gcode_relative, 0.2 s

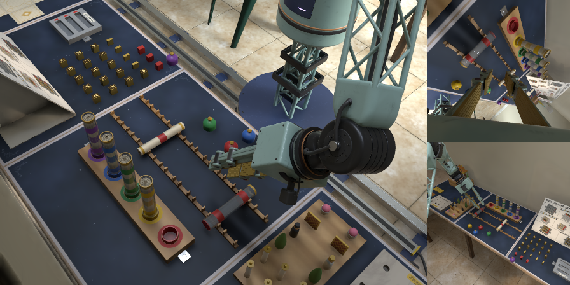R 817 374 146, 13 -63 -76, 61 -56 57, 40. Base. Camera 1202 711 896, -43 -43 -79, -75 66 5

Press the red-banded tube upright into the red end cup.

G91 G1 X-17.0 Y9.0 Z-13.0 A10.6 B-0.8 C-10.8 S40.0
